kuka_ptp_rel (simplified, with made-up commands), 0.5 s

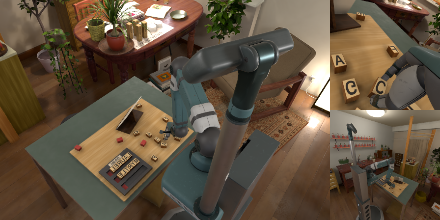R joints 30 65 130 -56 29, 423 -177 47, 25 19 -95, 61 -79 0, 18, tips 15 23 125, 15 69 125, 7 44 68. Torso joints 800. Base. Camera -179 559 1247, 45 -53 -72, -75 -66 3

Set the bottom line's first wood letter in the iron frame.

PTP_REL {A1 -8.13, A2 -11.10, A3 0.04, A4 24.74, A5 -39.78}
GRIP(3.8)
